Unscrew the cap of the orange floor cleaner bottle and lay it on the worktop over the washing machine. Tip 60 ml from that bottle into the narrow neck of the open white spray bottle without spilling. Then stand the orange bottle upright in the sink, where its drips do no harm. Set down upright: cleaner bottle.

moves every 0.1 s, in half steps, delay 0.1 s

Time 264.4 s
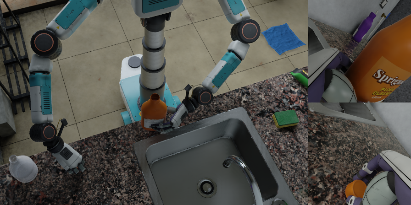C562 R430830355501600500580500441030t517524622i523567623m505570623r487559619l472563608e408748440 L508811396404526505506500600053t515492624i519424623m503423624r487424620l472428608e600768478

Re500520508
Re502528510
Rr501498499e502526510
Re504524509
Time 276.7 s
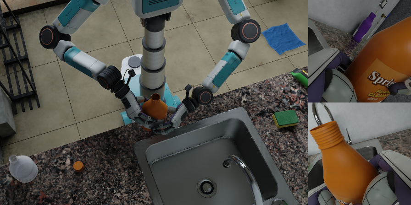C562 R506797397581559505505502400054t515512623i520581623m503581623r487580619l472576607e403777472 L508810396404526506506500600083t515501622i521402621m504403623r488404620l472406602e600768477

Lt500509500r500491500l500493496
hold
hold
Lr500499500
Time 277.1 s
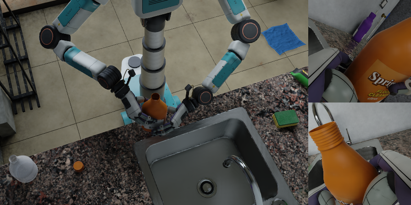C562 R506797397581559505505502400054t514512623i520581623m503581623r487580619l472576607e403777472 L508810396404526506506500600093t515509622i521396619m504395623r487395620l472399599e600768477

hold
hold
hold
hold
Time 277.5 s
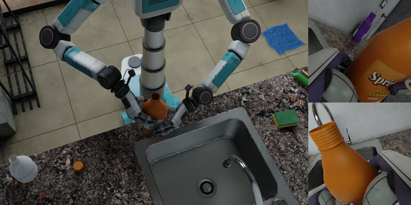C562 R506797397581559505505502400054t514512623i520581623m503581623r487580619l472576607e403777472 L508810396404526506506500600093t515510622i521396619m504395623r487394620l472399599e600768477

hold
hold
hold
Rt506547481r500492499
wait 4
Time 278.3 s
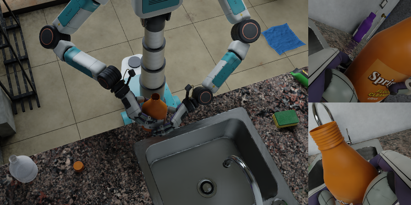C562 R506797397581559505505502400054t514512623i520581623m503581623r487580619l472576607e403777472 L508810396404526506506500600093t515510622i521396619m504395623r487394620l472399599e600768477

R486492503500504500500 L513494501
R464484506500514500500 L537488500
R441478511500524498500 L562482502
R423474513498532498500 L577480507
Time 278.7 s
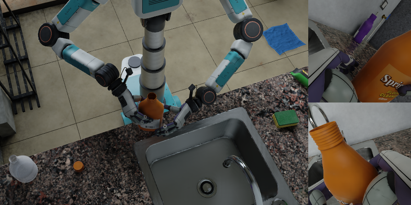C562 R499795397581558497495502400054t514512623i520581623m503581623r487580619l472576607e400777479 L515808396404526505506500600093t515510622i521396619m504395623r487394620l472399599e605765479

R412470508500536498500 L581478521500496502500
R412472500501536496500 L577482540498494502500
R419478488503536495500 L563488560499492504500
R427486476506538492500 L544494576499490506500
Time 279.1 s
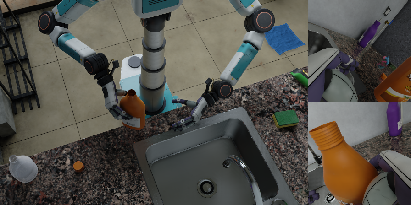C562 R479789395579556473465504406054t514512623i520581623m503581623r487580619l472576607e399779494 L532804405403524500500500600093t515510622i521396619m504395623r487394620l472399599e617762490

R432492462508536490500e522522514 L530500586499488506500
R436498451512534489500e521520493 L520502590499486504500
R440500444512534489500e524520478 L515504591499486504500
R444502443511534487500e526522471 L513504591499488506500
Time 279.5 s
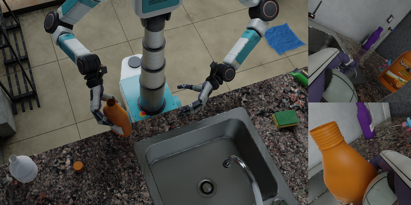C562 R465790383574552458443515419054t514512623i520581623m503581623r487580619l472576607e404784494 L537805424403521490490501599093t515510622i521396619m504395623r487394620l472399599e624769513

R446500443513534487500e527520465 L513504591500488508500
R446498443513534487500e526516459 L513504593499488506500
R446498443511534487500e525512457 L512504590499488506500
R446500445511534487500 L511504584499488506500
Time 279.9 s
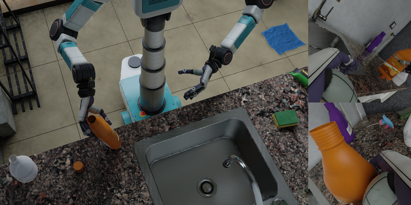C562 R453791370567550445427529438054t514512623i520581623m503582623r487580619l472576607e409788486 L540806443403516480480500598093t515510622i521396619m504395623r487394620l472399599e624774538

R446500445513532487500 L511504573499490504500
R447500446513532487500 L507504558499494504500
R446500451513532485500 L504502536499496504500
R447502455512532481500e519498457 L502500516
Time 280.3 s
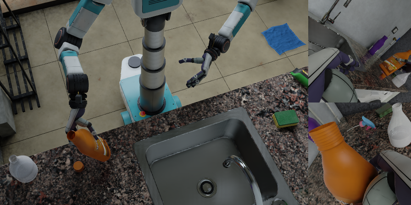C562 R441792358558549435419543460054t514512623i520581623m503582623r487581619l472576607e415789475 L541806453404514476475500597093t515510622i521396619m504395623r487394620l472399599e621774553

R448502461510530479500
R449502464509528477500
R451502472508526473500
R452502478506524472500
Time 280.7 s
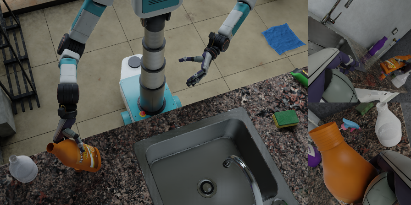C562 R431793350553544428421558478054t513513623i520581623m503582623r487581619l472576607e419788467 L541806453404514476475500597093t515510622i521396619m504395623r487394620l472399599e621774554

R456504485505522470500
R457504489503522469500
R457504493503520469500t508546480e506498490
R460504495503520469500e502496491
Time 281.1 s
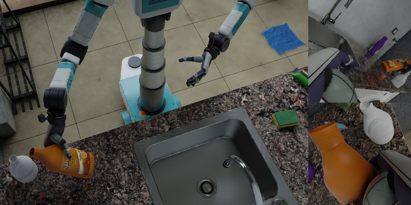C562 R421795347550535421434575492054t513513623i520581623m503582623r487581619l472576607e422788464 L541806453404514476476500597093t515510622i521396619m504395623r487394620l472399599e621774554

R462502496502518471500
R469502497502516475500
R475500498501512479500
R483498498501508485500
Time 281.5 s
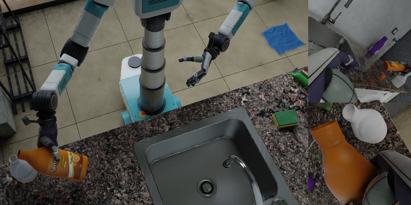C562 R414797345546528416448586500054t515514623i521582623m504583623r487581619l472576607e423788462 L541806453404514476476500597093t515510622i521396619m504395623r487394620l472399599e621774554

R490498500500506492500
R496496501501502494500
hold
hold
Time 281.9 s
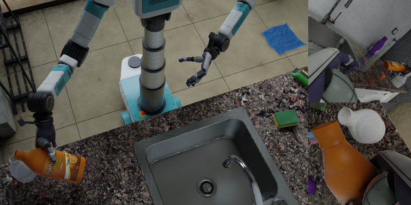C562 R412797345545527415452588502054t515514623i521582623m504583623r487581619l472576607e423787461 L541806453404514476476500597093t515510622i521396619m504395623r487394620l472399599e621774554

R501494504
R501494504497500497500
R498496502497500495500
R497498503496498491500
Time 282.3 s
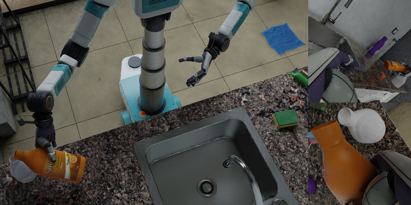C562 R412797345546525415453588501054t515514623i521582623m504583623r487581619l472576607e423788462 L541806453404514476476500597093t515510622i521396619m504395623r487394620l472399599e621774554

R497498503495498489500
R497498503497498488500t505545481i500468494m501481496
R497496503497498486500
R497496503495498487500
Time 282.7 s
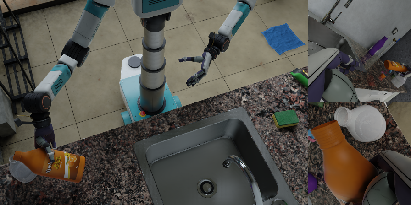C562 R412797345549518415461592497054t515514623i521582623m504583623r487581619l472576607e424788462 L541806453404514476476500597093t515510622i521396619m504395623r487394620l472399599e621774554

R499496504497498486500
R499496504497498486500
R500494502497498488500
R500496502498500490500
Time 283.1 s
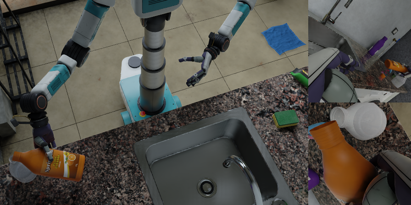C562 R411797345552513415468595496054t515514623i521582623m504583623r487582619l472576607e424788462 L541806453404514476476500597093t515510622i521396619m504395623r487394620l472399599e621774554

R500494502498500490500t506550478i499465493m500477495r501493499l500497500
R502494502498500492500l500494500
R502494502501500494500l501497500
Rm501477495l501494500
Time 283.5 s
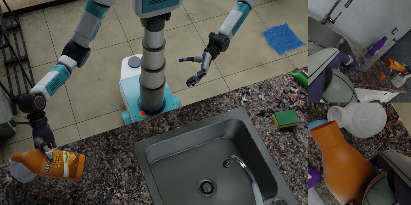C562 R412797345552511415473596495054t515514623i522582623m503583623r488582619l472575607e424788461 L541806453404514476476500597093t515510622i521396619m504395623r487394620l472399599e621774554

R500494502
hold
hold
hold
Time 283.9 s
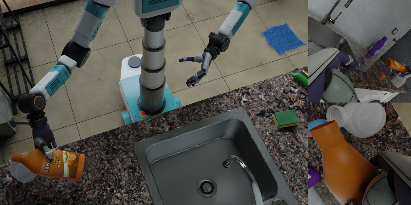C562 R412797345552511415473596495054t515513623i522582623m504582623r488581619l472574607e424788461 L541806453404514476476500597093t515510622i521396619m504395623r487394620l472399599e621774554

hold
R500494502
hold
hold
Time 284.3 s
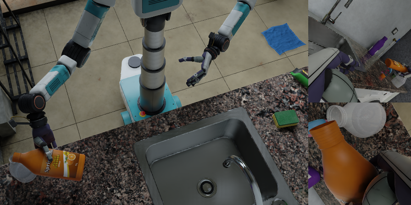C562 R412797345552511415473596495054t515513623i522582623m504582623r488581619l472574607e424788461 L541806453404514476476500597093t515510622i521396619m504395623r487394620l472399599e621774554

hold
hold
hold
hold
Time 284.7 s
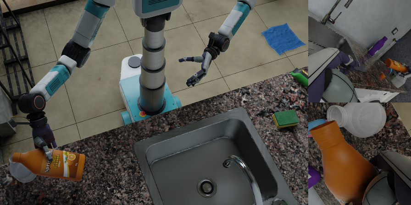C562 R412797345552511415473596495054t515513623i522582623m504582623r488581619l472574607e424788461 L541806453404514476476500597093t515510622i521396619m504395623r487394620l472399599e621774554

hold
hold
hold
hold
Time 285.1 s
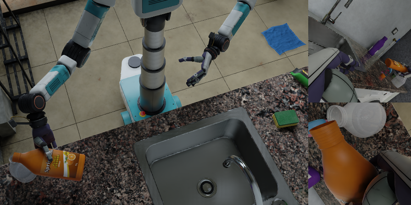C562 R412797345552511415473596495054t515513623i522582623m504582623r488581619l472574607e424788461 L541806453404514476476500597093t515510622i521396619m504395623r487394620l472399599e621774554

R503492503499500496500
R503492503499500494500
hold
R500494502499500494500
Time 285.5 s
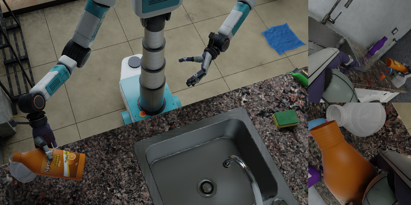C562 R412796346552510415475597495054t515513623i522582623m504582623r488581619l472574607e425788461 L541806453404514476476500597093t515510622i521396619m504395623r487394620l472399599e621774554

R500492502
R500492502499500496500
hold
hold
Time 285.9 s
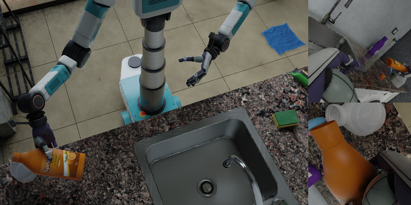C562 R412796346552508415476597495054t515513623i522582623m504582623r488581619l472574607e425788461 L541806453404514476476500597093t515510622i521396619m504395623r487394620l472399599e621774554

hold
hold
hold
R501492504499500496500
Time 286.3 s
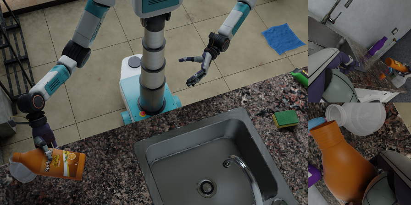C562 R412796345552508415476597495054t515513623i522582623m504582623r488581619l472574607e425788461 L541806453404514476476500597093t515510622i521396619m504395623r487394620l472399599e621774554

hold
R500492502499500494500
R502492502
R502492502499500494500
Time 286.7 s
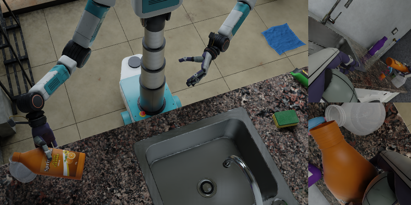C562 R412795346553507415479598494054t515513623i522582623m504582623r488581619l472574607e425788461 L541806453404514476476500597093t515510622i521396619m504395623r487394620l472399599e621774554

R502492502
hold
hold
hold
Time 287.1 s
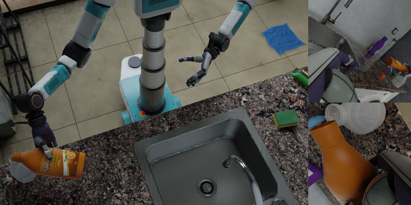C562 R412795346553506415480598494054t515513623i522582623m504582623r488581619l472574607e425788461 L541806453404514476476500597093t515510622i521396619m504395623r487394620l472399599e621774554

hold
hold
R500494502
R500494502499500496500
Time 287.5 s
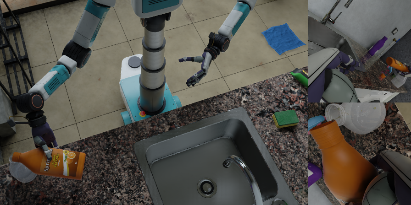C562 R412795346553506415480598494054t515513623i522582623m504582623r488581619l472574607e425788461 L541806453404514476476500597093t515510622i521396619m504395623r487394620l472399599e621774554

R500492502
hold
R500494502499500496500
R500494502
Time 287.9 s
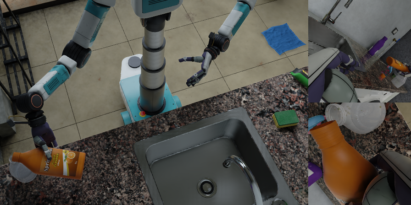C562 R412794346553505415482598494054t516513623i522582623m504582623r488581619l472574607e425788461 L541806453404514476476500597093t515510622i521396619m504395623r487394620l472399599e621774554

hold
hold
hold
hold
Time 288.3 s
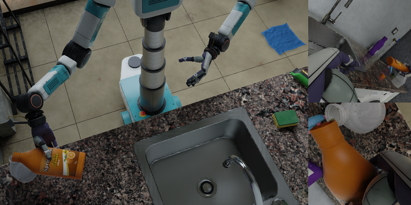C562 R412794346553505415482598494054t516513623i522582623m504582623r488581619l472574607e425788460 L541806453404514476476500597093t515510622i521396619m504395623r487394620l472399599e621774554

R500494502
hold
R501492504499500496500
hold
